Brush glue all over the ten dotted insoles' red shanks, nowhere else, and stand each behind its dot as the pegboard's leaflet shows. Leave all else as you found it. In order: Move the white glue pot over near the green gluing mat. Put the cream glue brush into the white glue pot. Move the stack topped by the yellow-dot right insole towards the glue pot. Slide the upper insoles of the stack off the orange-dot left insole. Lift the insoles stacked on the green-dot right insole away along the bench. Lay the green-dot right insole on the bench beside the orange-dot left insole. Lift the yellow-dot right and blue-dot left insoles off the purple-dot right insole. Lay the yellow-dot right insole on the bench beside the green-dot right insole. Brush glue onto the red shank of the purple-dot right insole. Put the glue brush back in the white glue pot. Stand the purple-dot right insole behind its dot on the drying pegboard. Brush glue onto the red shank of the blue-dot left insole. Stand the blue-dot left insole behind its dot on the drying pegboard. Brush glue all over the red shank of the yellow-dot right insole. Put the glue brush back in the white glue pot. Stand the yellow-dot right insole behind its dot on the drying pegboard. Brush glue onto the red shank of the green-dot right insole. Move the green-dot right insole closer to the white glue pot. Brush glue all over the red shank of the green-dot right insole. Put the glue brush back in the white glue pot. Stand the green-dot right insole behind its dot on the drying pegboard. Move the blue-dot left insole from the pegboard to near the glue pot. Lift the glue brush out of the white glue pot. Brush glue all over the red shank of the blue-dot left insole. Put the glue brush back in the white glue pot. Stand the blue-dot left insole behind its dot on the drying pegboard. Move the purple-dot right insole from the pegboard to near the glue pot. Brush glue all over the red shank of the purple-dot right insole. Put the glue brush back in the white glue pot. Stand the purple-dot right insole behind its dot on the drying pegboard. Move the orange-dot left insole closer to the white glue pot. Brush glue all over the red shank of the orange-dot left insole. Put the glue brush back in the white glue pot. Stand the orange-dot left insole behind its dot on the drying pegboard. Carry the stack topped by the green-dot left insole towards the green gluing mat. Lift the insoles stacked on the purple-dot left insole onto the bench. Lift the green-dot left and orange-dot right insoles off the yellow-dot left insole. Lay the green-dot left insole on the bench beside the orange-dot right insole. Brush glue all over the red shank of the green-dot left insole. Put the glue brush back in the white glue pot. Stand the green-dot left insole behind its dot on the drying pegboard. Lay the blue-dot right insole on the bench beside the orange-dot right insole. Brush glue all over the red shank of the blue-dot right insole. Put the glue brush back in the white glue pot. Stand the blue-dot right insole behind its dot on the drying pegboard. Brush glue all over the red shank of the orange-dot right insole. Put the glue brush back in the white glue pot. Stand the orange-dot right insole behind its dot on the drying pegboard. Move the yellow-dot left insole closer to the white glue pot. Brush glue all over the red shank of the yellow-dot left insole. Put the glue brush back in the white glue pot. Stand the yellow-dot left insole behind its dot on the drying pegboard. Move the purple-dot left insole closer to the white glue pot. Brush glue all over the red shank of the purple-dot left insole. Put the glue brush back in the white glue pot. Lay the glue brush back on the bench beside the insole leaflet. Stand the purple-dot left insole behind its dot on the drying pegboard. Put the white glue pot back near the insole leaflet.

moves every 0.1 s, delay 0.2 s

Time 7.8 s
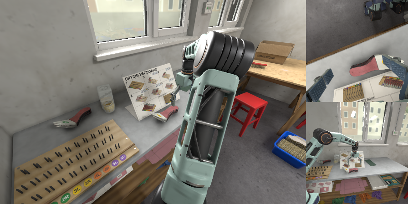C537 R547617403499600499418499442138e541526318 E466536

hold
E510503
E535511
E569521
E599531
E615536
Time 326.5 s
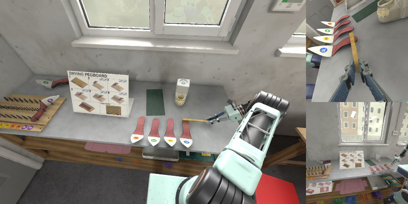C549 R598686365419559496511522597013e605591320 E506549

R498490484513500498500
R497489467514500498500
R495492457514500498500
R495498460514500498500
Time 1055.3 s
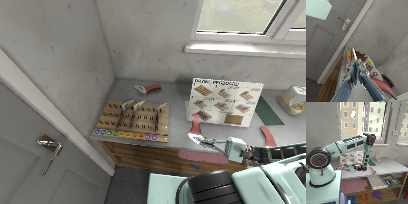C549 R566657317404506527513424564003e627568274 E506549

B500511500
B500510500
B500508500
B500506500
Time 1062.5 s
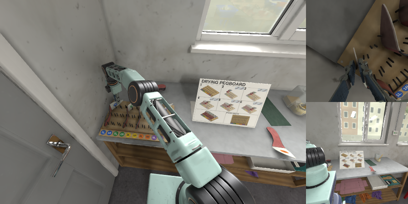C549 R438677400493600503568507427013e496586331 E506549

R508469499499500501500
R522468498498500502511
R542475497497499505500
R555484495495498507500
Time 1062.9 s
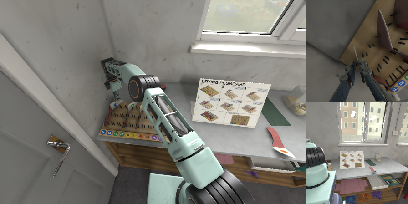C549 R439668400492600503568507427013e499578331 E506549

R559488494494499507500
R559490494494499506500
R560492494494498507500
R560495495494498507500
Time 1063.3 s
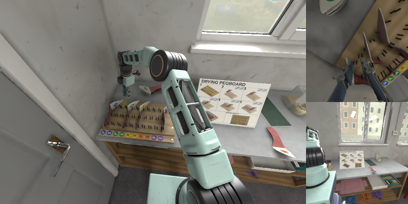C549 R457660398485599498569509428024e520558333 E506549

R561497495495499507500
R559499494495499507500
R560501494494498507500
R559505495494498507500
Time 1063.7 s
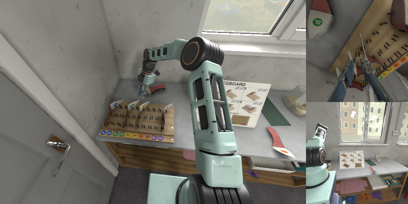C549 R487657396473596490569512429024e543551333 E506549

R559507495494499507500
R559508495495499506500
R554510495496499506500
R545510496496499505500
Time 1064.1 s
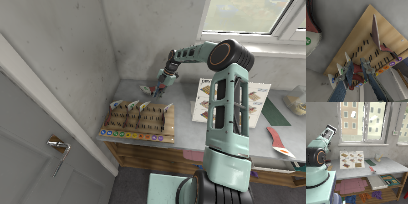C549 R513658394463591482569514429024e563554332 E506549

R531508497497499504500
R515505498
hold
R501501500
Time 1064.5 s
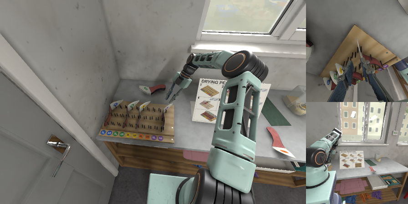C549 R532662393456587476569516429024e575561332 E506549

hold
hold
R499505500499500500497
R498512500
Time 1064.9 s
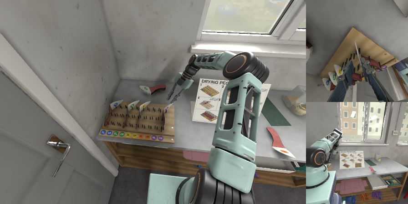C549 R534662393456587476569516429024e576562332 E506549

R499517500
R500518500
R500518500
R500518500
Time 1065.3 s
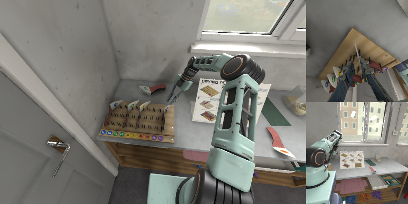C549 R534667393456586475569515429021e576565333 E506549

R500516500
R500512500
R500507500500500500500
hold
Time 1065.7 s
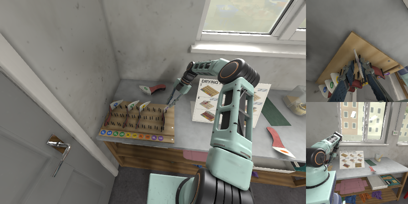C549 R534674393456586475569515429021e576570335 E506549

hold
R500500500500500500479
hold
hold
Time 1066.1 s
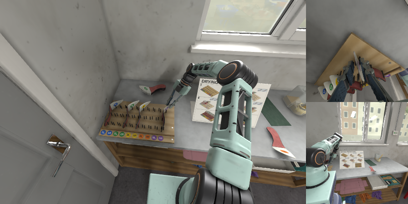C549 R534676393456586475569515429021e576571335 E506549

hold
hold
hold
hold
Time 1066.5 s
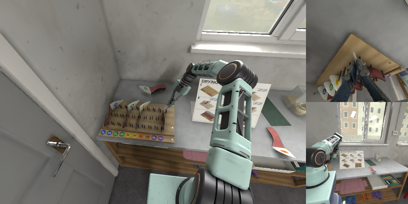C549 R534676393456586475569515429004e576571335 E506549

hold
R500492500
R500485500
R500480500
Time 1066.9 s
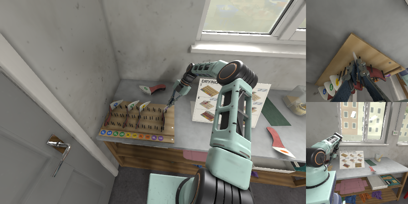C549 R534676393456586475569515429003e576571335 E506549

R499478500
R498473500
R496469499499502500500
R490465494497509501500
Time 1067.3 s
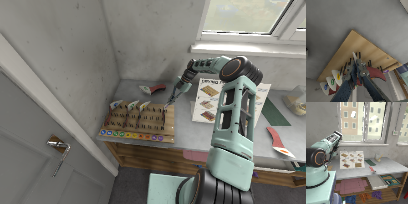C549 R534668393456586475569515429003e576566333 E506549

R484465488494518501500
R489474482492525501500
R498484477490529502500
R505488475488531503500
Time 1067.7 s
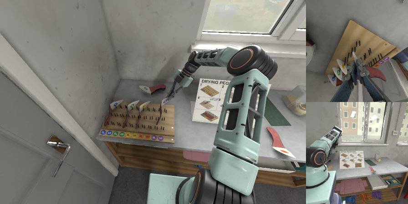C549 R530656391453586478561513422003e576554328 E506549

R506490475487530504500
R506492476486529504500
R507493476485529505500
R508493475485529506500
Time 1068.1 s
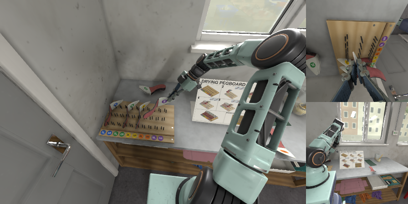C549 R530648380442581489515498401003e581541316 E506549

R508494475485528506500
R508495475484528507500
R509495475483528509500e505488479
R511496475482527510500
